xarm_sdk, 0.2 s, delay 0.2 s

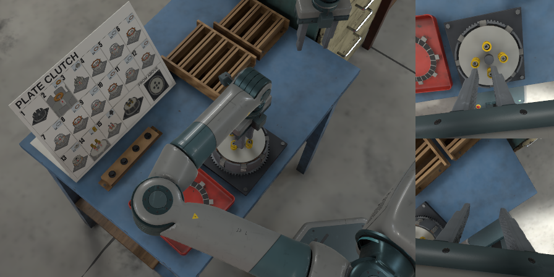R 514 -275 978, 0 0 -100, -70 -72 0, 60. L 502 38 898, 0 0 -100, -2 -100 0, 26. Camera 191 574 2140, 28 -34 -90, -77 -63 0
right.set_servo_cartesian([514.5, -275.2, 978.2, -180.0, 0.0, -44.3])
right.set_gripper_position(398)
left.set_servo_cartesian([501.8, 37.5, 898.0, -179.9, 0.0, -1.2])
left.set_gripper_position(171)

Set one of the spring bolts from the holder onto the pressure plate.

right.set_servo_cartesian([514.8, -274.2, 978.2, -180.1, 0.0, -44.3])
left.set_servo_cartesian([585.6, 133.1, 910.3, -179.9, 0.1, -14.0])
left.set_gripper_position(125)
